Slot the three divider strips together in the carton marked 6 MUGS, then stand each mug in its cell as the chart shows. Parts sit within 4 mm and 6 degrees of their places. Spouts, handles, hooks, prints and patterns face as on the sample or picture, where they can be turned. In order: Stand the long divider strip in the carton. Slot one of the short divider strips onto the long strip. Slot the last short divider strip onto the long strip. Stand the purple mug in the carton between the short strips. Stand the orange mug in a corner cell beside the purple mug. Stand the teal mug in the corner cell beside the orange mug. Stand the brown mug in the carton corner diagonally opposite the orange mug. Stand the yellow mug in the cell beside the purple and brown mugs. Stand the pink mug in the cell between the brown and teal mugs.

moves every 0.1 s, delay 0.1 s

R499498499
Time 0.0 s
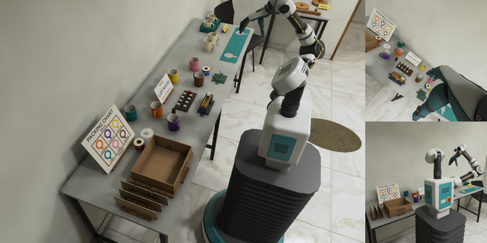C547 R591673577500600500406500535096t515488623i521606624m504606625r487607622l472604602e665681549

hold
Ri501500500r500489501l500498501
Ri502500500m501500500r500458494l502476507
Ri502500500m502500500r502437467l506446496
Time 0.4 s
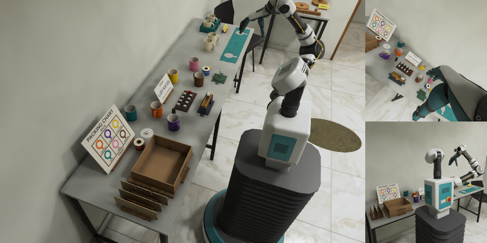C547 R591673577500600500406500535096t515488623i522605624m504606625r487599622l472602603e665682549

Rm502500500r503450447l507439468
Rr502477457l505462455
Rl501489465
Rl500500486
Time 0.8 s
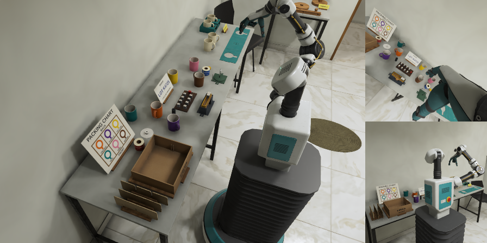C547 R591673577500600500406500535096t515488623i523606624m506606625r490540572l479538570e665682549

Rt500501500i501499500m500499500r500501495l500501494
R498495499t500512501i500485501m500488500
R498491499i500485501
R499490498t500514501i500487500m500488500
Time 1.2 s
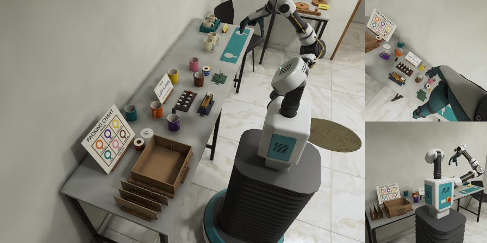C547 R591672577500600500406500535088t515495624i523596626m506599625r490540567l478539560e665681549

R499493498t500512500i500489500m500488500
Rt500513500i500488500m500488500
Rt500513500i500488500m500488500
Rt500512500i500488500m500488500
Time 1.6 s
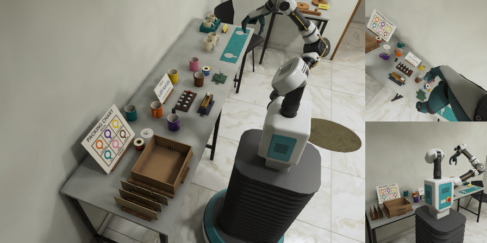C547 R591670577500600500406500535057t515510624i523581625m506584625r490540566l478539560e667675545

Rt500510500i500488500m500488500
Rt500509500i500488500m500488500
R498497498t500509500i500495500m500488500
R497496497t500510500i500495500m500495500
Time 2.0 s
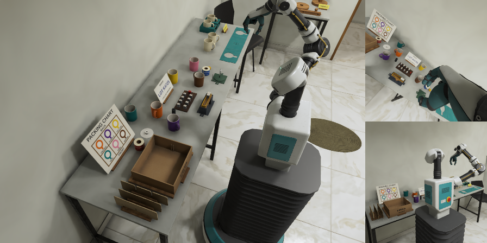C547 R591670577500600500406500535030t515523625i524566626m506569626r490540566l478539560e667676545

Rt500504500i500497500m500495500
Rt500504500
Rt500505499i500497499m500496499r500500499l501500499
Rt501515495i499492497m500492496r500500497l501500497
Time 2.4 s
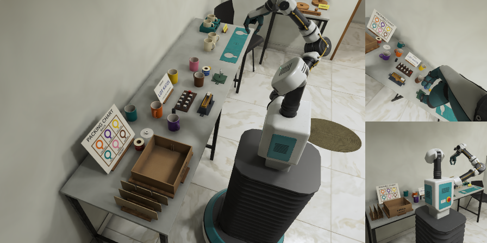C547 R590669576500600500406500535018t515530625i523562625m506563626r490540566l478539560e667674544

Rt500501500i501500500m501500500r500499500l501500500
R499496499i500502501m500502501r500500501l500500501
R500491498m500504502e500496503
R500484498t500497501e501489503
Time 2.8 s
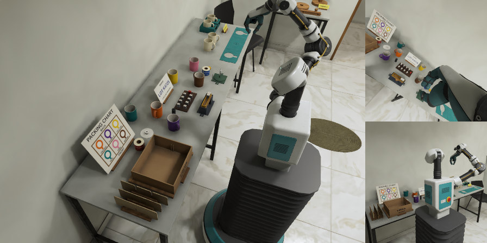C547 R590669577500600500406500535013t515534624i524561625m506561625r490540566l479539560e667673543

R500477498i500501500e502480502
R499472499e502472497
R499469499e502468495
R498472499e501472498
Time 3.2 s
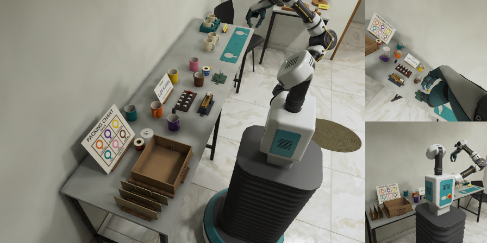C547 R591659576500600500406500535015t515532625i523562625m506562625r490540566l479539560e669663542

R497476499e501479502
R497478500e500482504
R498478500e500483505
R498477499e500481504
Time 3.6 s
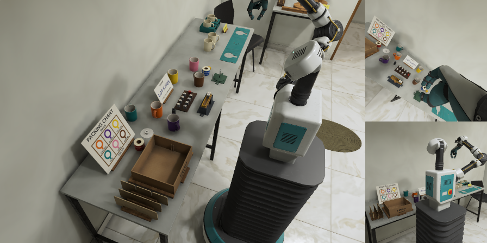C547 R591648576500600500406500535015t515532625i523562625m506562625r490540566l479539560e669649540

R497476499e500480503
R497476499e500480503
R497477499e499480503
R497478499e499482504
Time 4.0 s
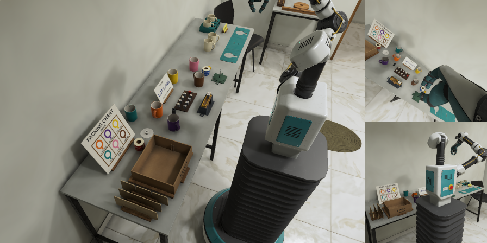C547 R591638576500600500406500535016t515532625i523562625m506562625r490540566l479539560e670638540

R497482499e499490509
R497488500e498499512
hold
hold
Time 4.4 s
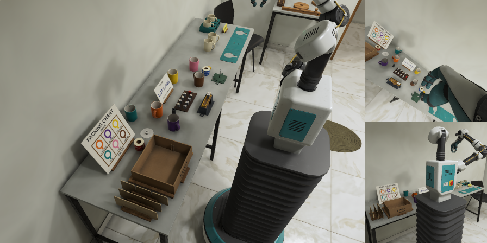C547 R591633576500600500406500535016t515532625i523562625m506562625r490540566l479539560e670635542

hold
hold
hold
hold
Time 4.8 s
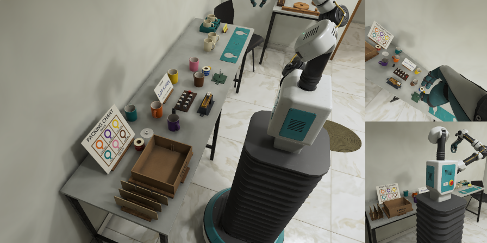C547 R591634576500600500406500535016t515532625i523562625m506562625r490540566l479539560e670635542

B500501504
B501503512
B502505522
B503507533
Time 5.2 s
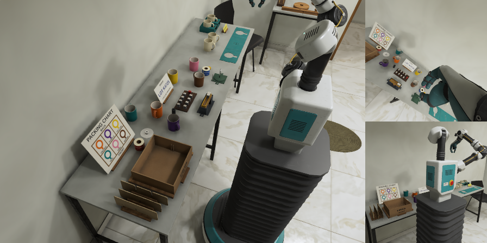C547 R587634576499600500406500533016t515532625i523562625m506562625r490540566l479539560e668635543

B504509543
R497498498 B505511552
B506513560
B506514567
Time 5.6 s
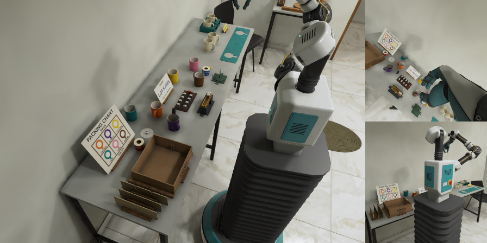C547 R565634568500600500402500519016t515532625i523562625m506562625r490540566l479539560e652634546

B506515571
B506517575
B506517577
B507517579
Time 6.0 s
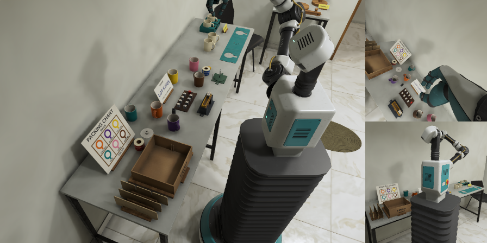C547 R534634549500600500400500497016t515532625i523562625m506562625r490540566l479539560e624635547

B507517578
B506516575
B506515572
B506514566
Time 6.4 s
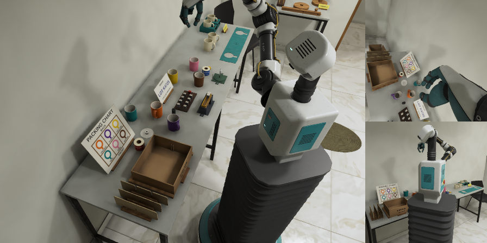C547 R505634522500600500404500474016t515532625i523562625m506562625r490540566l479539560e593635542

B505513560
B504511551
B504509542
B503508533
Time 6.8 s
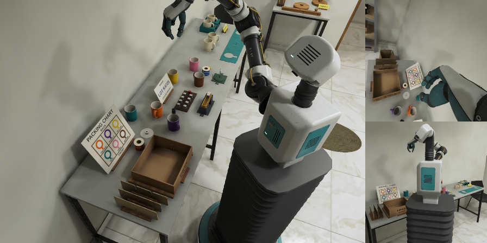C547 R489634499500600500410500457016t515532625i523562625m506562625r490540566l479539560e571635533

B502505523
B501502512
hold
hold
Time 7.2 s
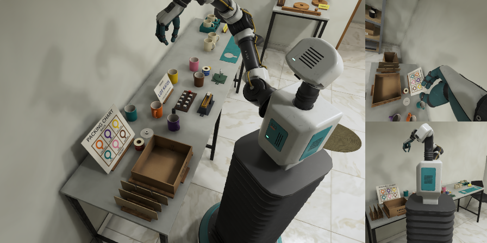C547 R484634490500600500412500452016t515532625i523562625m506562625r490540566l479539560e562635528

hold
hold
hold
hold
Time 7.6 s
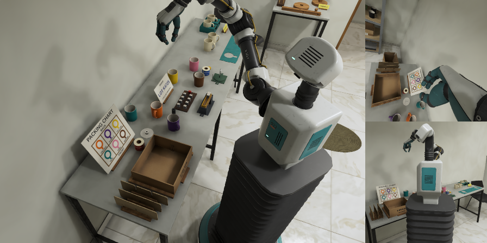C547 R485634491500600500412500452016t515532625i523562625m506562625r490540566l479539560e562635528

hold
hold
hold
R499499498
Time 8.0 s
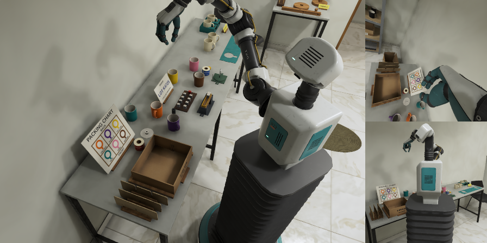C547 R485634490500600500412500452016t515532625i523562625m506562625r490540566l479539560e562635528

R498500497
R496502497500499500500
R493504497501498500500
R489507497501497500500
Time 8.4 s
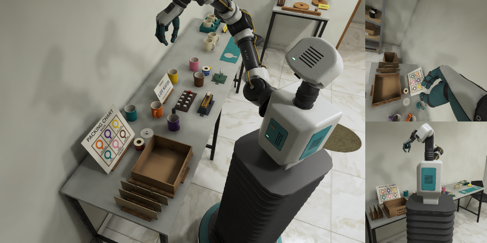C547 R484635490500600500413500451016t515532625i523562625m506562625r490540566l479539560e561636528

R486511496501497499500
R484514495501496499500
R482516494501495499500
R480519493501494500500
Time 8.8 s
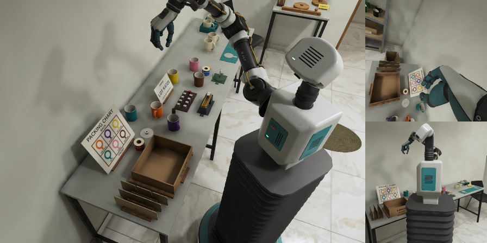C547 R478640490501600501415501447016t515532625i523562625m506562625r490540566l479539560e556639528

R479522491501494500500
R477526489501494500500
R476528488501493499500
R475531486501492499500
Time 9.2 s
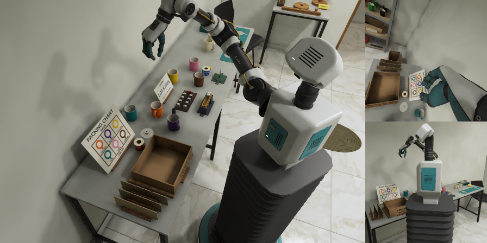C547 R469651487501600502420502439016t515532625i523562625m506562625r490540566l479539560e546648529

R475533485501492500500
R475537481500492500500e465544490
R476539479500492500500e467545486
R477541476500491500500e471542484
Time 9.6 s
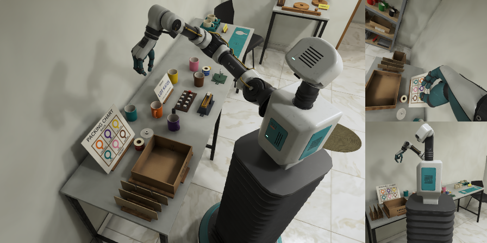C547 R459666481502600503428503430016t515532625i523562625m506562625r490540566l479539560e534661526

R479543474500491500500e474540482
R481544471500492500500e477541480
R483545469500492500500e479542477
R485546468499492500500e483542475
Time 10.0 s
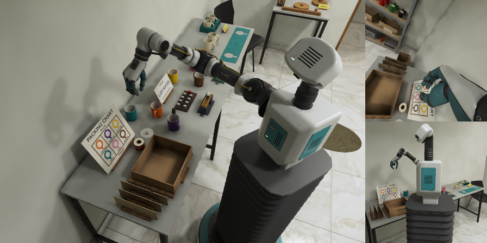C547 R450685470502600502438503422016t515532625i523562625m506562625r490540566l479539560e522679518

R486547467498492500500
R488547466498493501500
R490546464498494502500
R493546464499494502500
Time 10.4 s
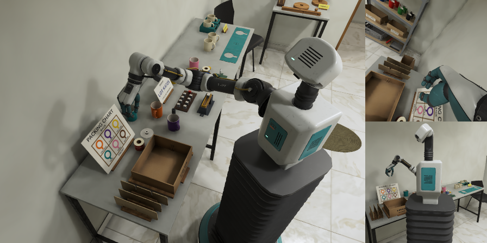C547 R444706456502600500446501416016t515532625i523562625m506562625r490540566l479539560e516697506

R497545463499494501500
R500543463498495501500
R502541463498496501500
R504539464499496501500
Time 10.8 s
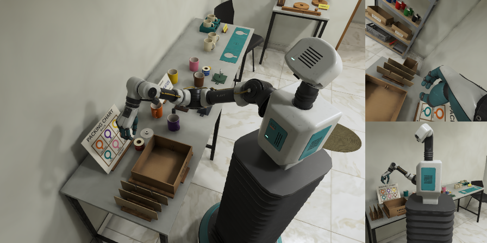C547 R442728439501600497454498411016t515532625i523562625m506562625r490540566l479539560e515718489

R507537465499496501500
R508534466499496501500
R509532468499497501500
R509529470499498501500
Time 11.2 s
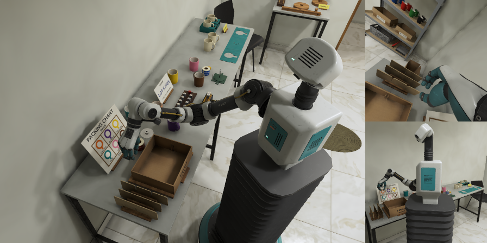C547 R444741426500600496459497409016t515532625i523562625m506562625r490540566l479539560e518727478

R510526473499498501500
R510524475
R510521478500498501500
R509518480
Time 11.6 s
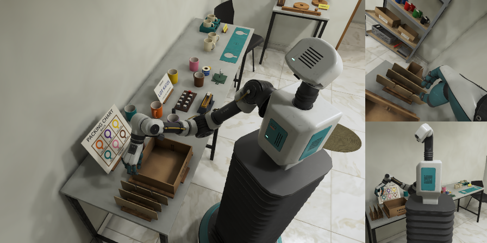C547 R447753415499600495461495408016t515532625i523562625m506562625r490540566l479539560e523735466

R509514483500499501500
R508511486500499501500
R507508489
R505505492
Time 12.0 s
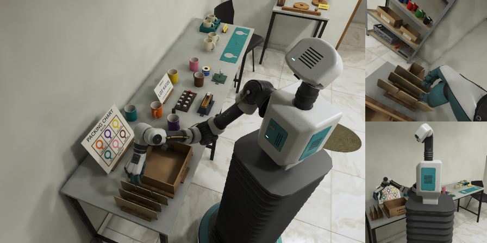C547 R450760408499600495463495407016t515532625i523562625m506562625r490540566l479539560e528739459

R503502495
hold
hold
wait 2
R502498500
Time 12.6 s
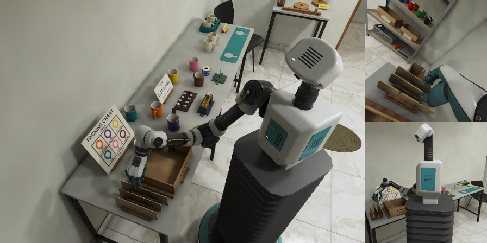C547 R451761407498600495463495407016t515532625i523562625m506562625r490540566l479539560e529740457

R502498501
R502498501
hold
R502498500
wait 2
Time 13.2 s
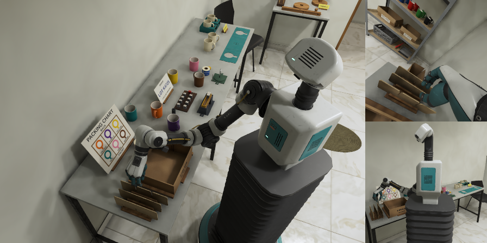C547 R451761407498600495463495407016t515532625i523562625m506562625r490540566l479539560e529740457

R502505500
R503512501
R505521502500499501500
R505525503
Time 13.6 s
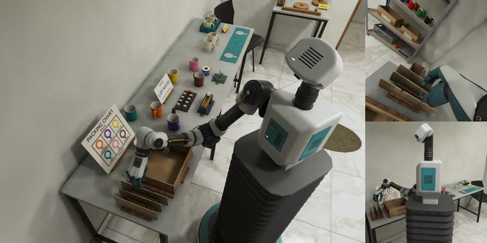C547 R452766408498600495463495407016t515532625i523562625m506562625r490540566l479539560e531742458

R505528503
R504528503
R503525502
R502521500
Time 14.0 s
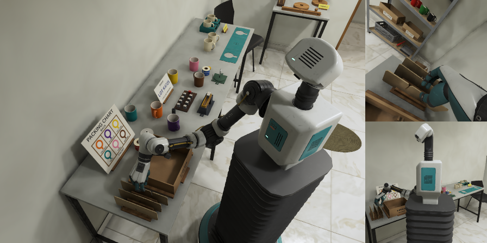C547 R453777409498600495464495407016t515532625i523562625m506562625r490540566l479539560e534743459

R501515499
R501512499
R501506499
hold
